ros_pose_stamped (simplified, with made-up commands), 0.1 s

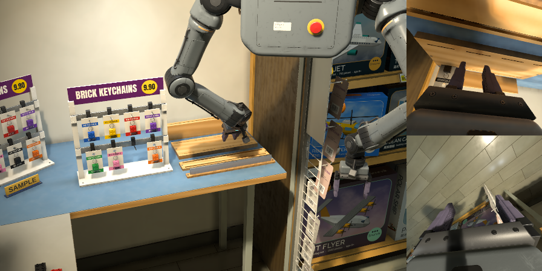R 49 -240 27, 0 0 -100, 0 100 0, 94. L 400 247 56, 54 28 -79, -47 88 0, 40. Base. Camera -1506 30 992, 89 16 -44, 17 -99 -1
right_pose: {position: {x: 0.0493, y: -0.2402, z: 0.0269}, orientation: {x: -0.001, y: -1.000, z: 0.001, w: 0.001}}
right_gripper: {position: 0.0940}
left_pose: {position: {x: 0.3995, y: 0.2465, z: 0.0555}, orientation: {x: -0.230, y: 0.919, z: 0.077, w: 0.312}}
left_gripper: {position: 0.0395}
base: {forward: 0.0000, left: 0.0000, turn_left: 0.000}

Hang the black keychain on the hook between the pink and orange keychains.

right_pose: {position: {x: 0.0495, y: -0.2399, z: 0.0268}, orientation: {x: -0.001, y: -1.000, z: 0.000, w: 0.001}}
left_pose: {position: {x: 0.4467, y: 0.2246, z: 0.0515}, orientation: {x: -0.228, y: 0.920, z: 0.075, w: 0.309}}
base: {forward: -0.0001, left: 0.0000, turn_left: 0.000}
